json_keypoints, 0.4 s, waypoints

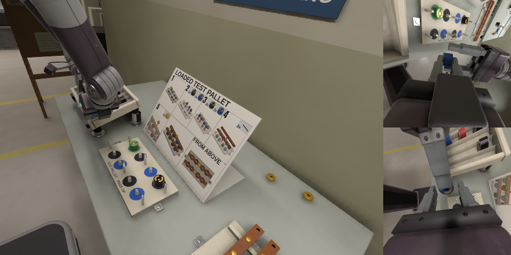R 445 -80 164, 0 68 -74, 100 0 0, 52. L 444 -55 175, 0 -72 -69, 1 -69 72, 23. Base. Camera 343 -669 514, 54 62 -57, 80 -59 11
{"right": {"points": [445.4, -161.8, 252.3, 409.0, -80.5, 164.2, 480.8, -80.3, 163.9]}, "left": {"points": [443.6, 31.4, 258.2, 444.0, -70.3, 190.9, 443.6, -40.5, 159.7]}, "base": [0.0, 0.0, 0.000]}

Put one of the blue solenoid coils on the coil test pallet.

{"right": {"points": [445.2, -160.2, 250.5, 408.7, -78.6, 162.8, 480.5, -78.3, 162.6]}, "left": {"points": [443.5, 29.6, 256.5, 443.7, -64.2, 180.9, 443.5, -50.3, 166.3]}, "base": [0.1, 0.2, 0.000]}
